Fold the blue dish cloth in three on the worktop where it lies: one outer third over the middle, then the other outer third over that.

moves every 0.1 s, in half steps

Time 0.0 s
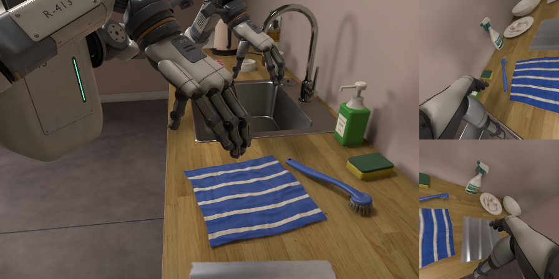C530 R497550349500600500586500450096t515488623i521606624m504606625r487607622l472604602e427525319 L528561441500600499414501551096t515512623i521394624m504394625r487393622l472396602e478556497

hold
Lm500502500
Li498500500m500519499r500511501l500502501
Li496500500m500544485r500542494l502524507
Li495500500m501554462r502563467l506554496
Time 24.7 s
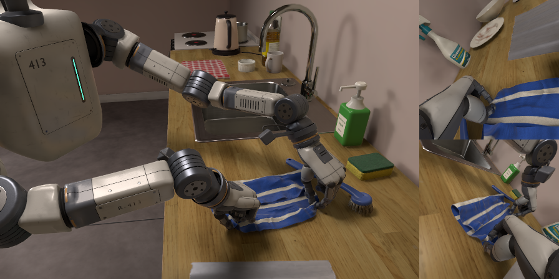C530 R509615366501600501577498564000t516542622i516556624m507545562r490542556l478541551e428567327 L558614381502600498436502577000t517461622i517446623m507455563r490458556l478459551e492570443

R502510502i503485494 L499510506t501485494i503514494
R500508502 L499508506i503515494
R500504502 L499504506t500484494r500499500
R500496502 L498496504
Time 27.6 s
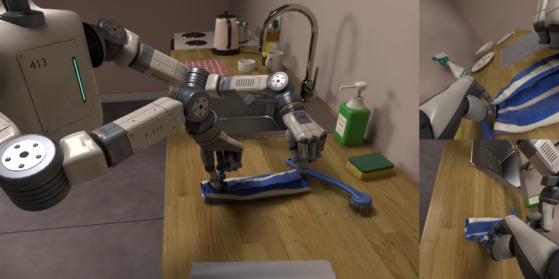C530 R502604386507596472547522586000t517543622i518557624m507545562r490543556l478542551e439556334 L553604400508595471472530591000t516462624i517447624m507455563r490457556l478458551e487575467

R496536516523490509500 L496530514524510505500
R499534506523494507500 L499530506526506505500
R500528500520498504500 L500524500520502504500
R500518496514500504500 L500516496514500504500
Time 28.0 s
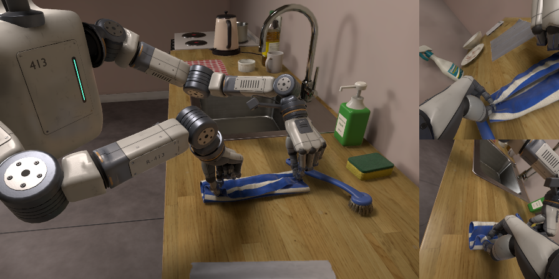C530 R502610388504599488543510590000t517543622i518557624m507545562r490543556l478542551e437563334 L553610401503599486474515596000t516462624i517447624m507455563r490457556l478458551e490572464

R500510496508500501500 L500508498508500501500
hold
L500500500
hold
R500498502
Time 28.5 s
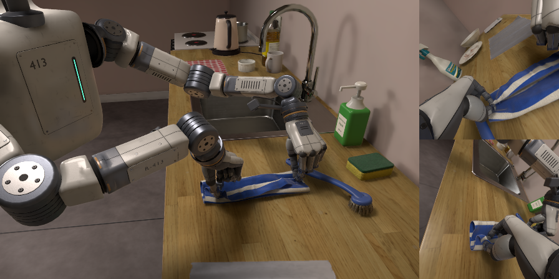C530 R502611387503599490543508590000t517543622i518557624m507545562r490543556l478542551e436564334 L553611401503599488474512596000t516462624i517447624m507455563r490457556l478458551e490571462

R499496506492498499500 L500498502496502500500
R497494510484494498500 L498494504492504497500
R496492516478490497500 L497494508489506495500
R496490518472490497500 L497492510485508494500
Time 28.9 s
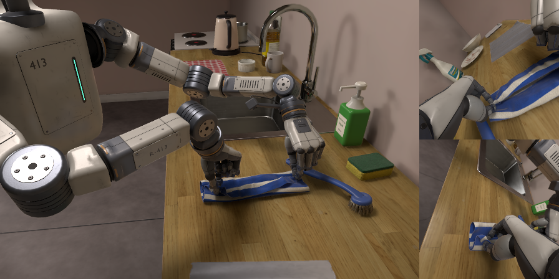C530 R502610390506597477538519591000t517543622i518557624m507545562r490543556l478542551e439562336 L552610402506598481478519596000t516462624i517447624m507455563r490457556l478458551e489572464

R493492521468488494500 L499494512483510494500
R493494521468488494500 L499496512483510494500
R495500522466488496500 L497500512483510494500
R495504522466488498500 L497500512483510494500
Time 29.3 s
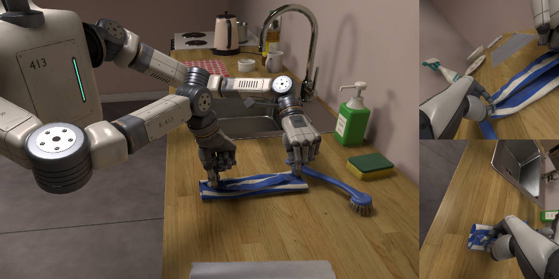C530 R501609393512588455531540586000t517543622i518557624m507545562r490543556l478542551e444556343 L552609404509594468487533594000t516462624i517447624m507455563r490457556l478458551e487575467

R496504520470490498500 L497504512485508494500
R496506516472492499500 L497504508487508494500
R497506512478494497500 L497504506491506495500
R497504510486496498500 L500502504493504495500
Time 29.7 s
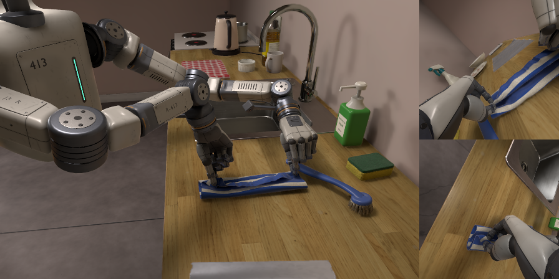C530 R500609396516578440527555579000t517543622i518557624m507545562r490543556l478542551e449554352 L552609406511591459493542591000t516462624i517447624m507455563r490457556l478458551e486576467

R497502506492496499500 L500502504
hold
L500500500
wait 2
R500502500 L500502504
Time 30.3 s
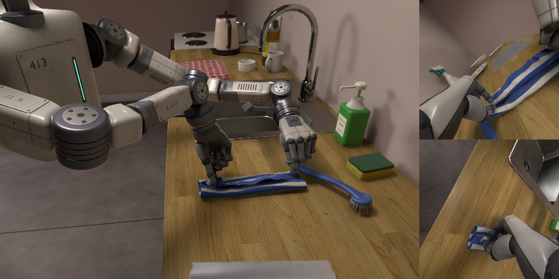C530 R500609396517577438526557578000t517543622i518557624m507545562r490543556l478542551e449553353 L552609406511590458494543590000t516462624i517447624m507455563r490457556l478458551e485577468

R498504502t500505498i500491497m500499503r500500502l500499501 L499506510t500490496i501508496m500500502r500501502l500501501
R496502503t499489501i498506500m500498507r500499503l501498505 L499504512t499506500i499492500m499501507r500501503l501502505
R491496507502502500500t498478502i497516501m500500508r500498508l501498507 L501496512t499518501i499480501r500502508l500501506
R484478518508504501500t499476502i498519501m500500508r500499505l501499506 L501482524504498502500t499521501i499478501m500501508r500502507l501502507
